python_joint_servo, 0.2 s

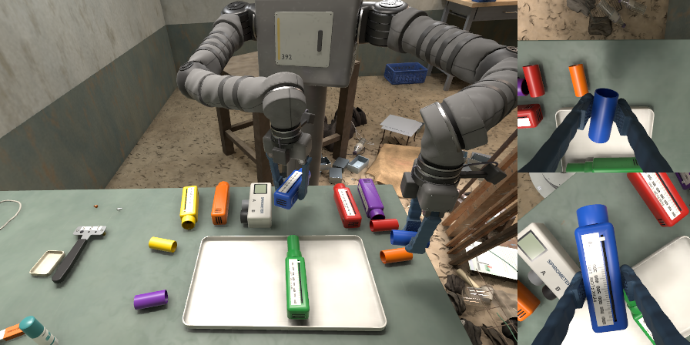R joints 76 2 -76 74 120 -121 -61, 529 82 130, -8 5 -100, 14 99 4, 43. L joints 80 47 -78 77 -138 115 89, 615 356 138, 0 3 -100, 99 14 0, 27. Camera 1073 225 609, -74 -31 -60, -35 94 -6
right.servo_j([1.330, 0.042, -1.321, 1.286, 2.086, -2.112, -1.073])
right.gripper.move(0.043)
left.servo_j([1.392, 0.812, -1.358, 1.348, -2.404, 2.011, 1.559])
left.gripper.move(0.027)

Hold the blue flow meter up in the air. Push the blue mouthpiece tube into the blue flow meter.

right.servo_j([1.314, 0.082, -1.291, 1.325, 1.893, -1.919, -0.747])
right.gripper.move(0.030)
left.servo_j([1.417, 0.756, -1.375, 1.474, -2.444, 2.111, 1.742])
left.gripper.move(0.015)
